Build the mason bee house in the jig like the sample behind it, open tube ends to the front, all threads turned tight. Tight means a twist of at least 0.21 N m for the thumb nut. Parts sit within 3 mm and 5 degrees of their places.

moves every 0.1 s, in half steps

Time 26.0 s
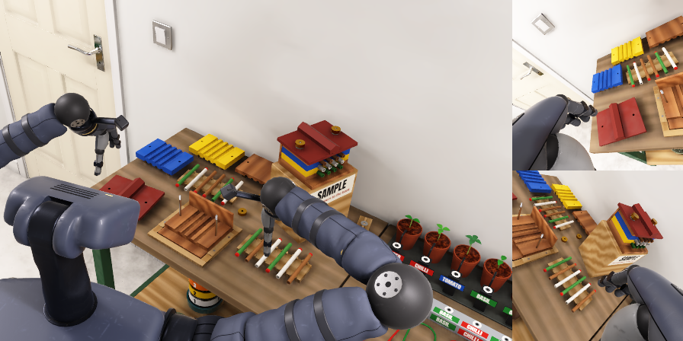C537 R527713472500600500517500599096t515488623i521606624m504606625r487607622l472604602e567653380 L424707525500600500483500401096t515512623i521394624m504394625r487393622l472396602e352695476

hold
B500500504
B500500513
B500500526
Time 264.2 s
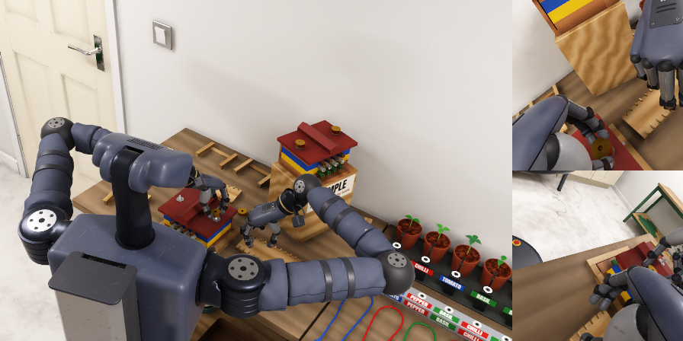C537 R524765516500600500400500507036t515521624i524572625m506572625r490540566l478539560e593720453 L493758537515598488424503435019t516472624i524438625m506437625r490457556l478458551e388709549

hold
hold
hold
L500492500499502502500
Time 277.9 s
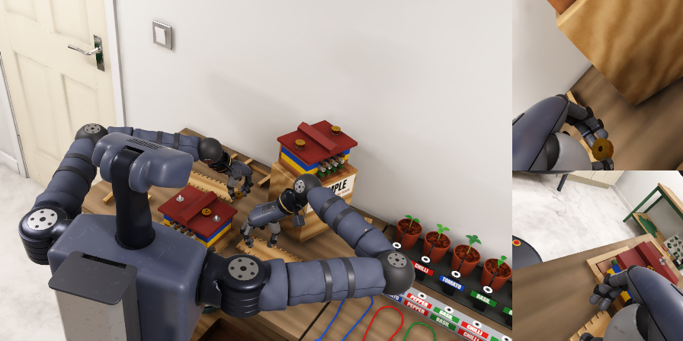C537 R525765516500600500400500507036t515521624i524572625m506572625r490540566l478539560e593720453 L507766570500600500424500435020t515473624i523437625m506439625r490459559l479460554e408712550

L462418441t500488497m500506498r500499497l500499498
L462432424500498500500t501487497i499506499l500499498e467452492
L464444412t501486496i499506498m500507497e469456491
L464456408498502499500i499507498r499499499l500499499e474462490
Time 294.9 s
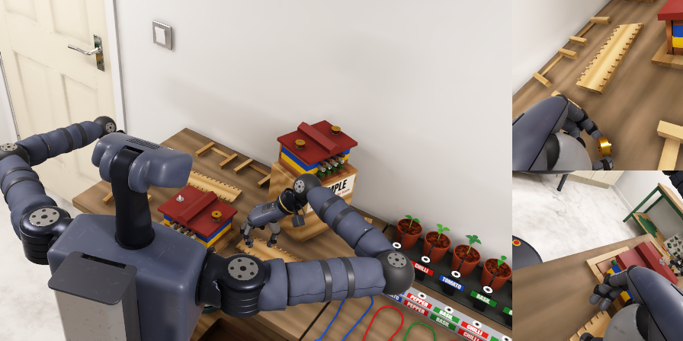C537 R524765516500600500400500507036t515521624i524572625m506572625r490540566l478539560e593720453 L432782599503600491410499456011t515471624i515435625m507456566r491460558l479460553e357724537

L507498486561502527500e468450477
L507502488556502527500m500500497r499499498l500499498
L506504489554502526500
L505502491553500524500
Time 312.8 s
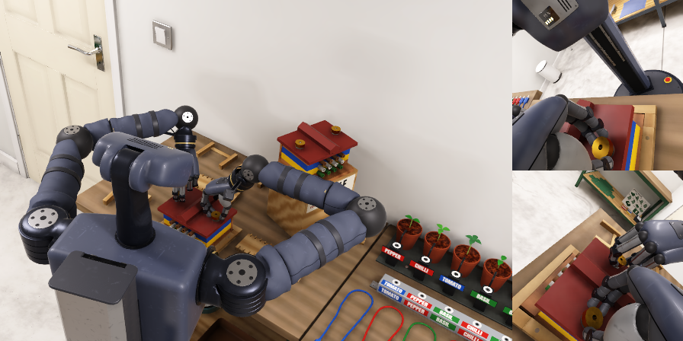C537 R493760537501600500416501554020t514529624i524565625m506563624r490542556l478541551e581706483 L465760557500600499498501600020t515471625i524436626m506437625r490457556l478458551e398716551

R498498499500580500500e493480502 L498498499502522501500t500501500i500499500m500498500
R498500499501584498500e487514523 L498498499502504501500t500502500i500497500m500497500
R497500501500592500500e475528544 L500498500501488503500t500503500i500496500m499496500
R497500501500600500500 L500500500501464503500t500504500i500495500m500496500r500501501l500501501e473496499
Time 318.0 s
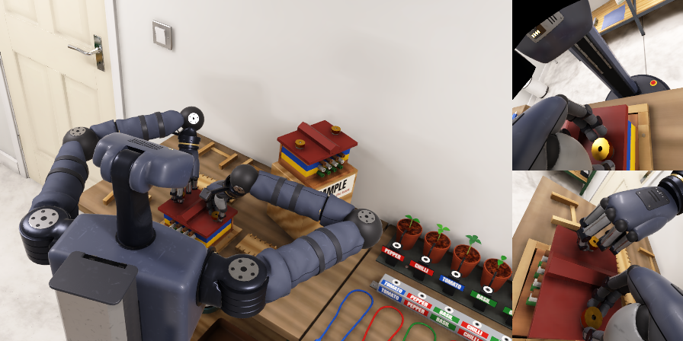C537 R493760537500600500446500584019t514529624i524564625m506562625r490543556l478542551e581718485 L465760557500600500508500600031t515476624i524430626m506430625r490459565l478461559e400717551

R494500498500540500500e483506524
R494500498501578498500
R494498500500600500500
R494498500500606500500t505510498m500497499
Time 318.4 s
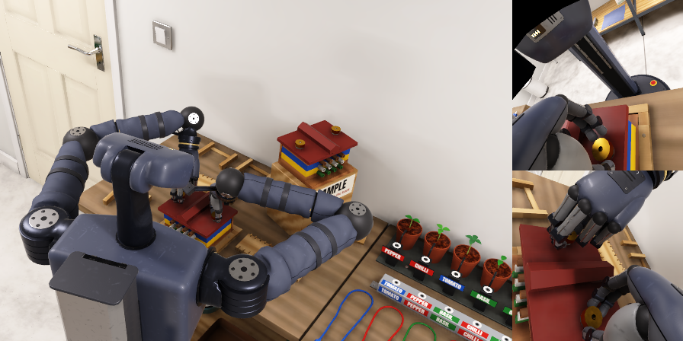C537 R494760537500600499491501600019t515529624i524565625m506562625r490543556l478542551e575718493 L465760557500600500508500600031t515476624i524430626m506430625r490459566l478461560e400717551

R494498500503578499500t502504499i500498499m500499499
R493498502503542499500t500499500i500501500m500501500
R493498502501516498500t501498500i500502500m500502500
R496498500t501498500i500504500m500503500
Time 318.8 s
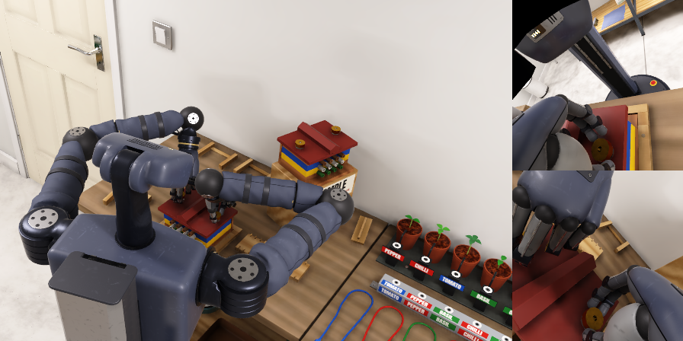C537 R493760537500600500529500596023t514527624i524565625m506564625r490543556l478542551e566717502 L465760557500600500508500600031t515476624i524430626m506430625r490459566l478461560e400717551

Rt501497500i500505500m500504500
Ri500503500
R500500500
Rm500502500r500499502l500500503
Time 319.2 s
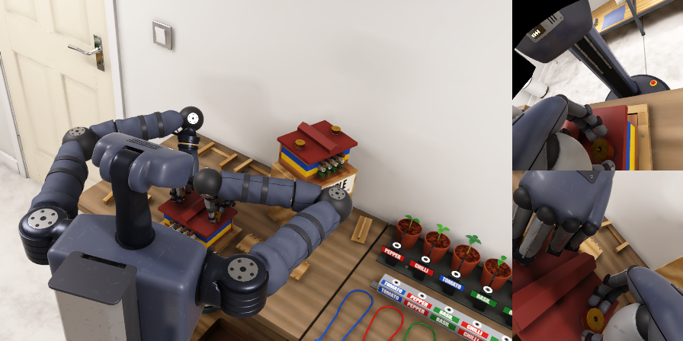C537 R493760537501600500529500596029t515524624i524570625m506568625r490543556l478542551e565716502 L465760557500600500508500600031t515476624i524430626m506430625r490459566l478461560e400717551

Rr500498506l500499504
Rr500498504l501498506 L503500499
Rr500498506l501499503
Rr500499505
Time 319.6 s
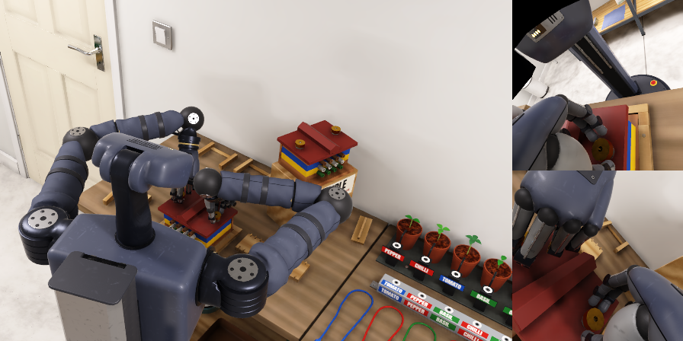C537 R493760537501600500529500596030t515524624i524570625m506569625r490541561l478540556e565716502 L465760557500600500508500600031t515476624i524430626m506430625r490459566l478461560e400717551

Rl500500502
hold
R500500500500496500500r500500502 L500500500500498500500
R500502500500486500500l500500501 L499500502500486500500
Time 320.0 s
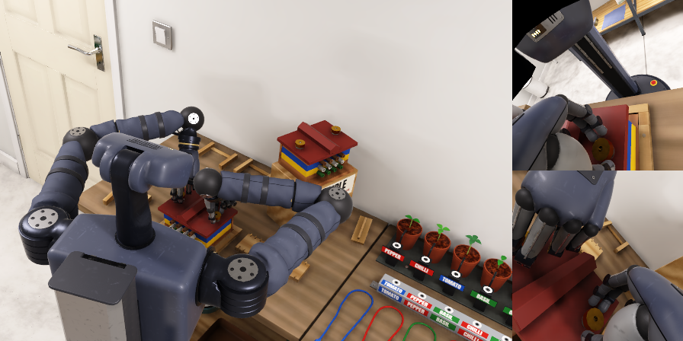C537 R493760537501600500528500596030t515524624i524570625m506569625r490540565l478540558e566716502 L465760557500600500507500600031t515476624i524430626m506430625r490459566l478461560e400717551

R501502498499464502500e533498469 L500500504500464500500
R501500498499428502500l501499501 L499500504500428500500
R501500498500404500500 L500500500500404500500e416502490
R501500498500400500500 L498500499500400500500
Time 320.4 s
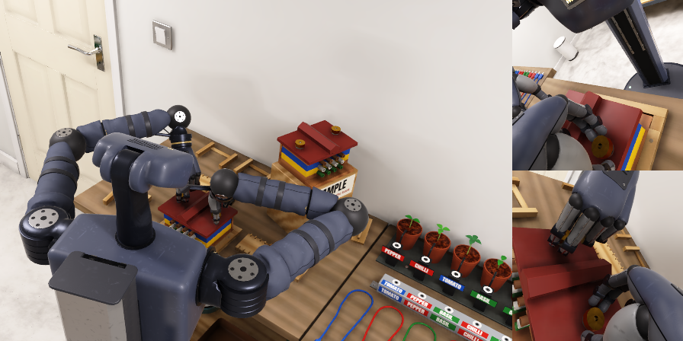C537 R493761537501600499482501598030t515524624i524570625m506569625r490540566l479539559e576718492 L466760557499600500462500592031t515476624i524430626m506430625r490459566l478461560e389718550

R500498500499402502500 L498500499500402500500
R499498502501406503500e526502458 L498500499501406498500e417490476
R499498502501410503500 L500500500501410498500
R500498500499412502500 L500498500501412498500e436472472
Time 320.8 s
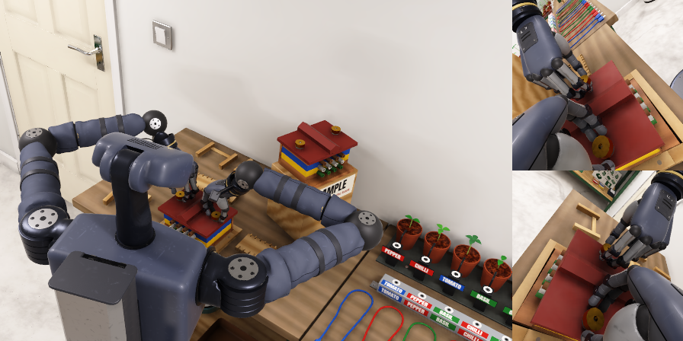C537 R493760537501600500423501564030t515524624i524570625m506569625r490540566l479539559e581719484 L465761557499600500411499546031t515476624i524430626m506430625r490459566l478461560e372716545

R502500501499412502500 L500498500501412498500e448458472
R502502501499412502500e478538530 L500498500501414498500
R500500500502414501500 L501500498499416497500
R498500499502418501500 L501500498498420499500
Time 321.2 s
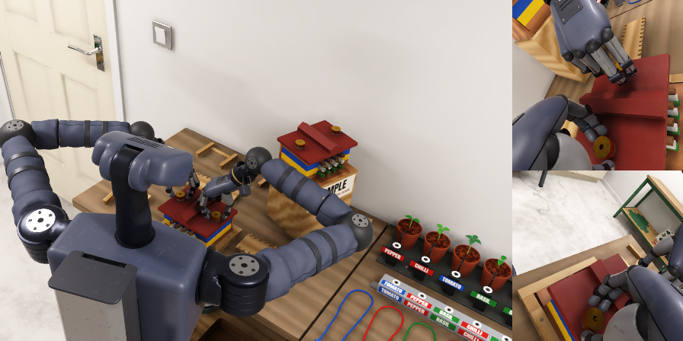C537 R493760537500600500400500506030t515524624i524570625m506569625r490540566l479539559e577725490 L465760557500600500401500485031t515476624i524430626m506430625r490459566l478461560e364706540

R500500500500420500500 L498500499498420499500
R500500500500418500500 L500500500500418500500e515498506
R500500500500418500500t500501500e448498553 L502500501500416500500i500503499m500501500e529526519
R499500502500434500500t500509500i500491500m500492500 L502498501500432500500t500491500i500507499m500509500
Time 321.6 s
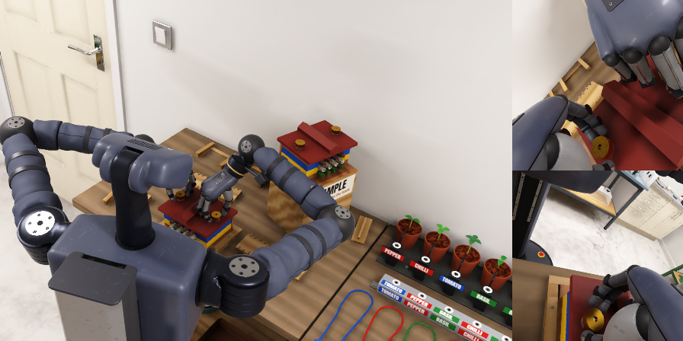C537 R493760537500600500415500448030t515524624i524570625m506569625r490540566l479539559e567728500 L465761557500600499427499432031t515476624i524431626m506430625r490459566l478461560e366706541

R499500502501462498500t501502500i500499500m501500500 L501496503501460498500t500489500i500506500m500511500
R501500498501492498500t501506499i499497500m500498500r500500498l500500499 L500498500502490501500t500497500i500501500m500502500
R501500498500514500500t501510497i499497499m500498499r500500497l500500497 L501498498500512500500t501497499i499500500m500498499r500500499l501499499
R500500500500540500500t501512497m500496499 L502500501499540502500t501492497i499502499m500500498r500500497l501500497
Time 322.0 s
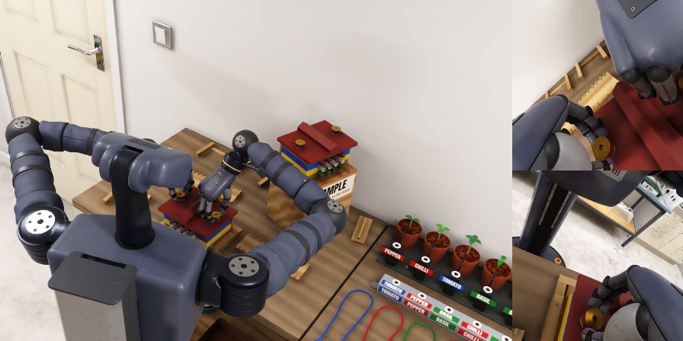C537 R493760537500600500421500438022t514528624i523565625m506566625r491540565l479539558e565727502 L465760557500600500436500423023t515473625i524435625m506435625r490459566l479461560e368706542

R500500500500566500500t501512497i500496499m500496499r500500497l501500497 L502500501500566500500t501490497i499504499m500502498e467508486
R499500497500580500500i499495499m500497499r500500497l501501498e554490447 L500500500500580500500r500500497l501500497
R499498497500584500500t503510498l501501498 L500498500500584500500t500489497i500506499m500504499r500500497l501499497
R499498497500584500500r500500497l500500498 L499498502499584497500e497520501
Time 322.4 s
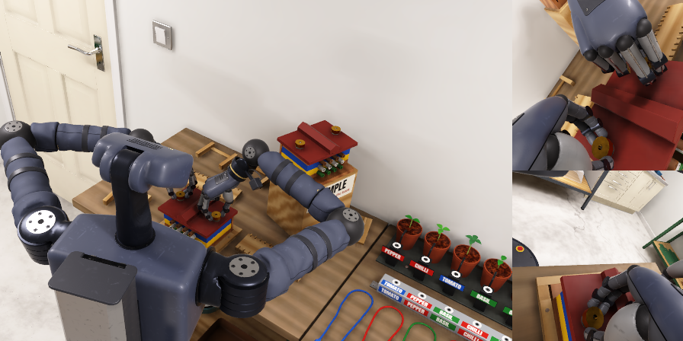C537 R493761537501600499401501486020t513529624i523565625m506564624r491540561l479540555e574726493 L465761557499600500406499467021t516471624i523435625m506436624r490459562l479461556e363708540

R498500499502586501500l500500498 L499498502499584497500r500500497l500500498
R499500497502588501500t504510497r499500497l500500498 L500498500500588500500l500500498
R499498497502590501500l500501498 L500500500500592500500t499490498r500499497l500500498e544530525
R496500499502592501500 L500500500500592500500t499494499i499505499m500502500l500499498
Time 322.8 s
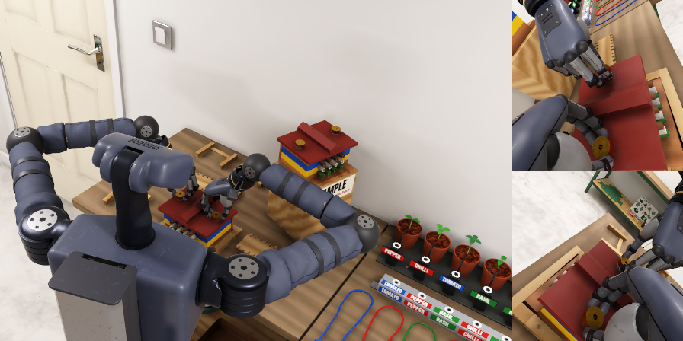C537 R493761537501600499412501548020t513530624i523565625m506564624r490540558l479540552e581721485 L465760557499600499405499530020t516471624i524435626m507437624r490459559l479460553e369714543

R496500499502590501500r500501498l500501499e499490502 L500500500501590498500m500502499
R496498499502592501500 L498500499500592500500t499492498i499506498m500503499r499499498l500499499
R496500499500596500500 L498500499500596500500t499493498i499505498l500499499e585506523
R496500500500600500500t504510498r500502499l500501499e457482559 L500500500500602500500r500499499
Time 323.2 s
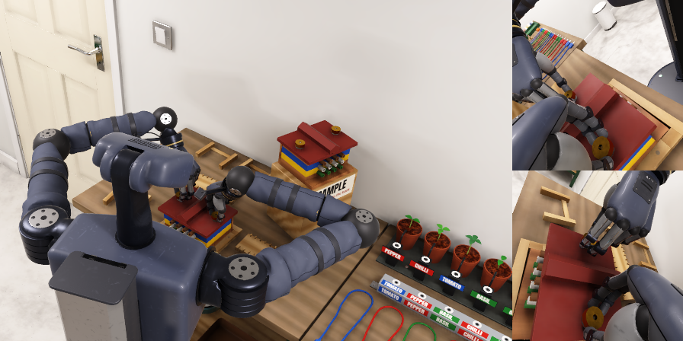C537 R493761537501600499462501592020t513530624i523565625m506564624r490541557l479541551e579720488 L466761557500600500445500583020t515471624i524436625m507437625r490458556l478459551e384718548

R496498500500606500500 L498498499502606501500
R496498500503598499500t503507499i500497499m500498500r500501500 L497500501502598501500t500495499i500503499m500502499
R496498500503564499500t501502500i500499500m500499500r500499500l500499501 L497500501500564500500t500499500i500501500m500501500e556496504
R497498501503528499500t500499500i500501500m500501500 L497500501499526502500t500501500i500499500m500499500r499500500e522488499
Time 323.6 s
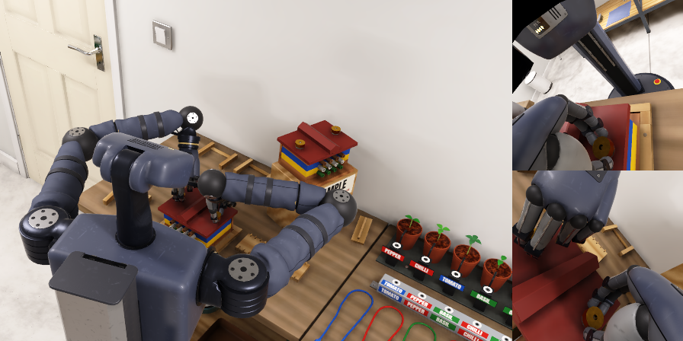C537 R493761537500600500525500597021t513529624i523565625m506564625r490542556l478542551e567716501 L466760557500600500507500600021t515472624i524435625m507436625r490458556l478459551e400717551

R497498501501498498500t500498500i500502500m500502500r500499500 L497500501501496503500t500503500i500498500m500498500e496484499
R497500501500470500500t501497500i500504500m500503500 L498500499502468501500t500504500i500497500m500496500e473488499
R498500499498432499500i500503500 L498500499500432500500
R501500498498404499500t501499499 L500502500500404500500
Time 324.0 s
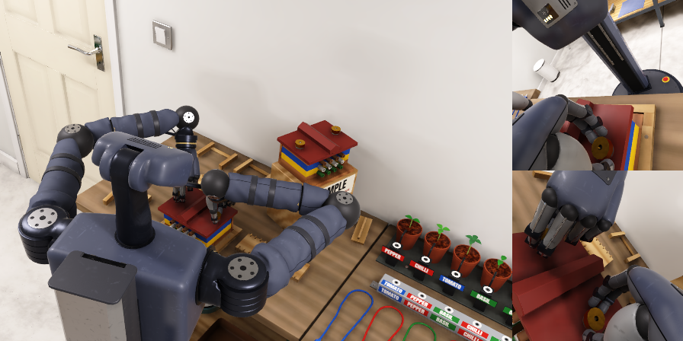C537 R493761537501600499503501600027t513526624i523569625m506567625r490541557l478541552e571717497 L465760557499600500484500599028t515475624i524432625m507433625r490458556l478459551e395715550

R501498498500398500500r500500501e561506427 L500500500500396500500i500499500m500498500r500500502l500501504
R500498500501402503500t501499500i500501500m500501500r500499502l501499504 L498498499501400498500i500499500r500502506l500501503
R500498500501406503500m500502500r500499506l501499503e528504459 L498498499501406498500r500500505l501502506e417490476
R500500500499410502500r500499505 L500498500501410498500r500500502l501501504
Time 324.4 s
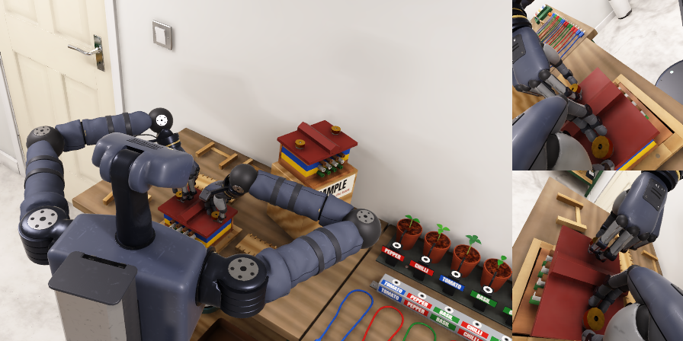C537 R493761537501600500436501577029t514525624i523570625m506568625r490540559l479540554e581719485 L465760557499600500422499563030t515476624i524431625m507431625r490459561l478460555e376715546

R501498503499412502500t501499501l501498503 L500500500501410498500r500500502l500500503e434474471
R501498503499412502500r500500502 L500500500501410498500r500500502l500500502
R500500500501412503500r500500502l500499503e478536530 L501498498501412498500
R498500499502414501500r500500502 L501498498499416497500r500500502e476454478
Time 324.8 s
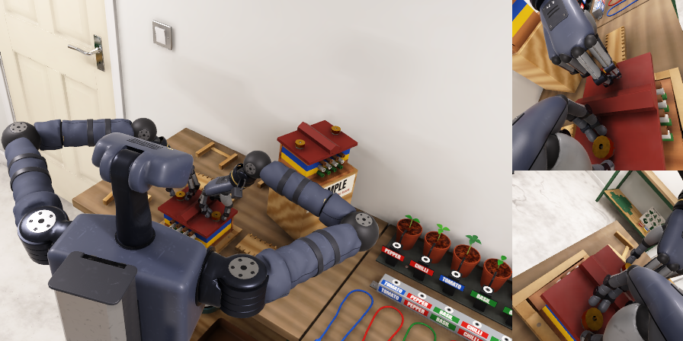C537 R493760537500600500403500523031t515524625i523570625m506569625r491539563l479538557e579723487 L465761557499600501400499502031t515476624i524430625m507431625r490459563l478461558e365708540

R500500500500420500500 L500498500498420499500l501500501
R500500500500422500500r500501501l500501501 L500498500500422500500
R501502498500420500500r500501501 L501502498500420500500r500501501e515494506
R500500500500416500500l500501501 L502500501500416500500e525526520
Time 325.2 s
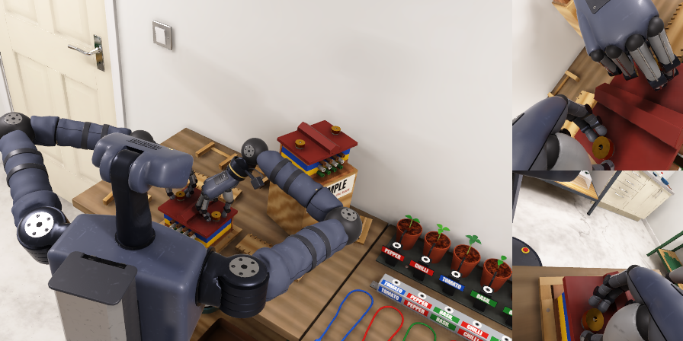C537 R493760537500600500406500465031t515524625i523570625m506569625r491540565l479539559e571727497 L465760557499600500415499447031t515476624i524430625m507431625r490459565l479461559e365701539

R499500502500428500500t500507500i500492500m500494501l500500501 L501500503501428498500t500493500i500508500m500507500r500501501
R499500502500456500500i500488500m500489501 L499498502501454498500t500498500i500502500m500501500e525510513
R501500498501480498500t500506500i500494500m500490500 L500498500500478500500t501494499i500503499m500502499r500500499l500500499
Rt500501499i500500499 Lt501491498i499502499m500502499r500500497l500500497
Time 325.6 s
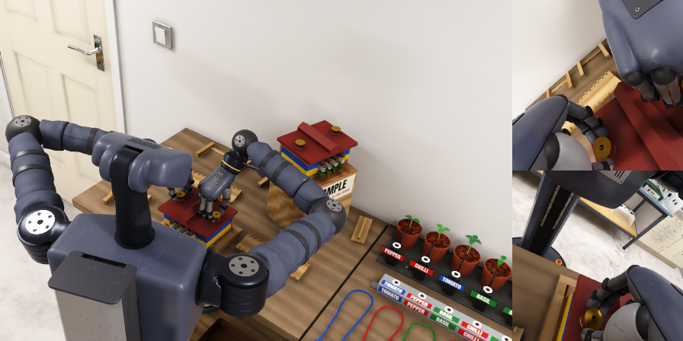C537 R493760537500600500425500434021t515527625i524564626m506562626r491540565l479539560e564727503 L465760557500600500440500420025t514474624i524434625m507433625r490460565l479461559e369705542

Rt500508498i500496499m500499499 Lt501490498i499503499l501500497
Rt501513497i499494499m500498498r499500498l500500498 Li499503499r500500497
R502500501i499494499r500500497l501500497 Lr500500497l501499498
R502500501500506500500m500496498 L502500501500506500500t502489497i500505499m499503499l501500498
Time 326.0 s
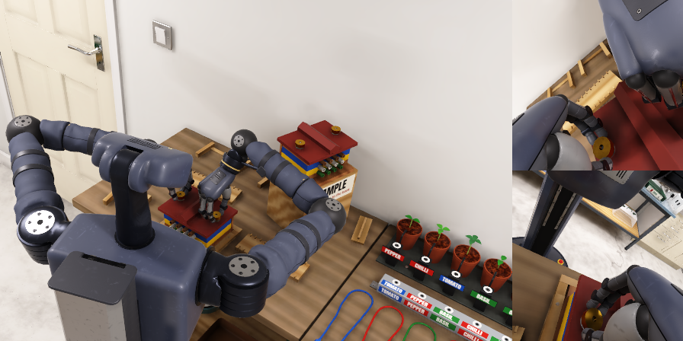C537 R493760537500600500425500433020t515528625i524564626m506562626r490540564l479539558e564727504 L465760557500600500441500419021t514472624i523435625m507436624r490460562l479461556e369705542

R500500500500516500500t501511497i499494498r500500497l501501497 L502500501500516500500r500500497l500500498
R501500498500534500500i499493498r500500497 L502500501500534500500r500499497l500500498e483494489
R500500500500556500500 L502500501500558500500l500500498e477474481
R500500500500572500500t503511497r500500497l500500498 L502498501500574500500r500499498l500499498e477474481
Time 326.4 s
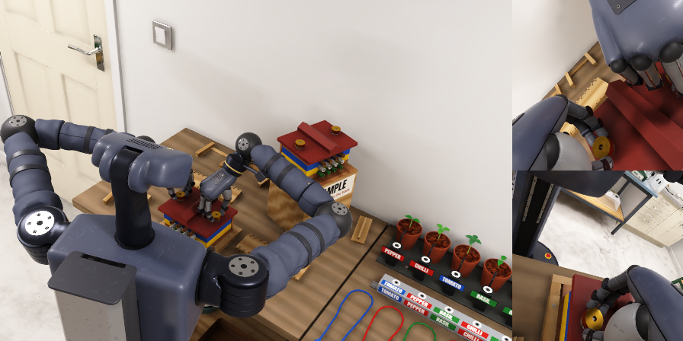C537 R493760537501600500411501454020t514528625i524563626m507562625r490540560l479540555e568727499 L465761557500600500423500437020t515471624i524436625m506437624r490459558l479460553e366703540

R503500499502578501500 L502498501500578500500r500499498l500499498
R501500498502578501500t504512497r500501497l500500498e544486450 L502500501500578500500t500490498
R501500498500576500500t504514497i499493498m499494498l500501498 L500500500501578498500t500491498m501501500r500499499l500499499
R501500498499580502500 L500500500500580500500t500490498r500499499l500499499
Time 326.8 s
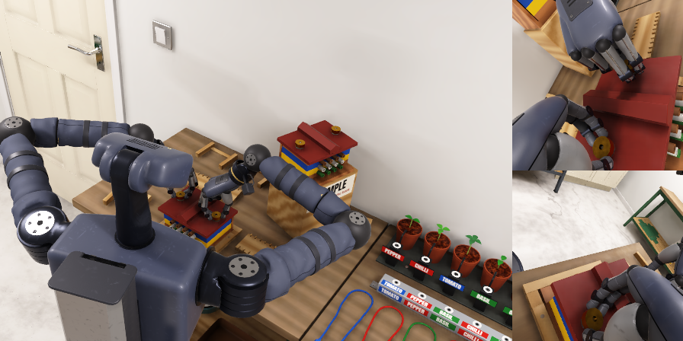C537 R493761537501600500400501509020t514528625i524563626m506562625r491541558l479540553e577725489 L465760557500600500401500489020t515471624i524436625m506437624r490458557l478459551e364706539

R501500498500584500500r499501499 L500500500500586500500
R501500498500586500500l500501499 L501500498500590500500t499492498r499499499
R501500498500588500500 L501500498500590500500t499491497m500502499e558528528
R499500497500590500500t505514497r500501499 L501500498500590500500t499493498i499505499
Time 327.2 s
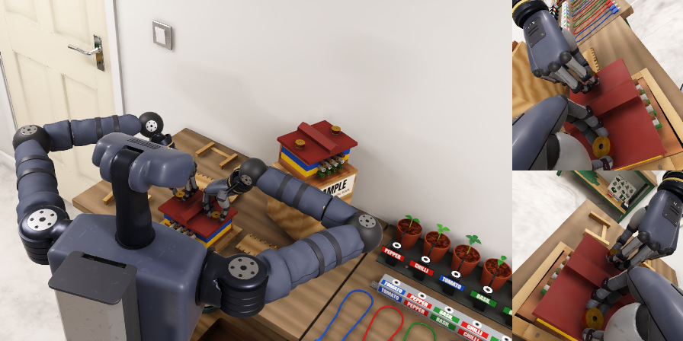C537 R493761537500600499425501566019t514528625i524563626m506562626r490542557l478542551e582720484 L465760557500600500413500550020t515471624i524435625m506436624r490457556l478458551e373714545

R499500497501592498500 L500500500500592500500t500494499i499504499m500501500e580514527
R498500499501598498500e467492548 L498500499500598500500
R498500499501602498500 L498500499500602500500e594498518
R498500499501608498500 L498500499500608500500m500502499r500500501
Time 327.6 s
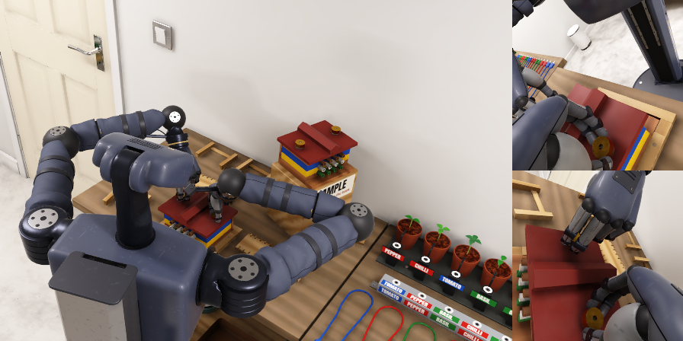C537 R493761537499600499486501599019t514529625i524563626m506562626r490542556l478542551e575718492 L466760557500600500467500594021t514471624i523435625m506436625r489457556l478458551e390716550

R498500499501590498500t502507499i499496499m500497499e431482571 L498500499501590503500t500497499i500502499m500501499r500500501
R496498499501552498500t499500500i500499500m500499500 L498500499501552503500t501500500i501500500m500501500r500500499
R496500499501516498500t500499500i500502500m500502500 L498500499502514501500t500502500i500499500m500498500r500500499
R498500499499490497500t501497500i500503500m500503500 L498502499500488500500t500503500i500497500m500497500
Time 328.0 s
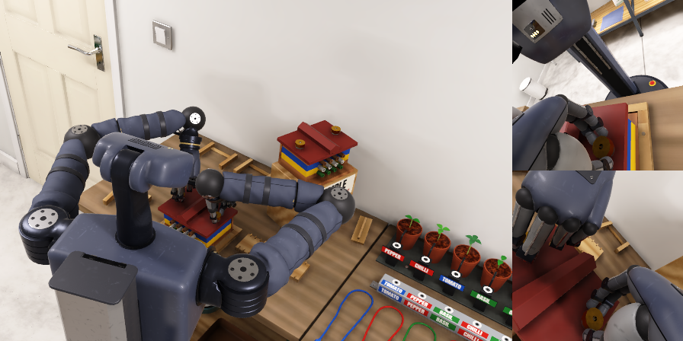C537 R493760537499600500528500596022t513527625i524564626m506564626r490542556l478542551e567715501 L466760557500600500509500600023t515472624i524434625m506435625r490457556l478458551e401715551

R498500499499458497500t501496500i500504500m500504500 L500502500500458500500t500504500i499496500m500496500
R498502499499422497500t501495500i500506500m500506500r500499502l500499501 L500502500500420500500i500497500e430500493
R500502500500400500500t501497499i500504499m500506499r500497503l500499503e563512427 L500498500500400500500i500499500r500501502l501502502
R502498501500398500500t501499499m500503499r500499506l500499503 L499496497500398500500m500499500r500502506l501502505
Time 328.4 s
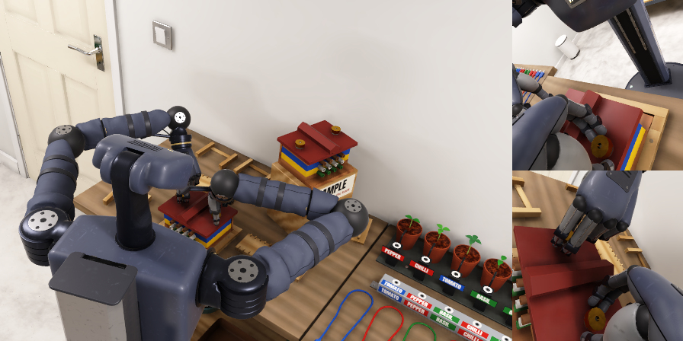C537 R493761537501600499479501598032t514523625i524570626m506570626r490541558l478541552e576718491 L466761557499600500460500592030t514475624i524430625m506431625r490458556l478459551e389715549

R502496501502404501500t501501499r500499504l501498505 L501496498501402498500r500501504l500501504
R500500500499408502500i499500500m501499500r500500503l500500503e523506466 L500500500501406498500r500501507l500501503e447500487
R501500503499410502500t500501500r500500502l500500503 L499500502501410498500l500500502e427484473
R501498503499412502500r500500502l500500502 L498500499501412498500r500501505
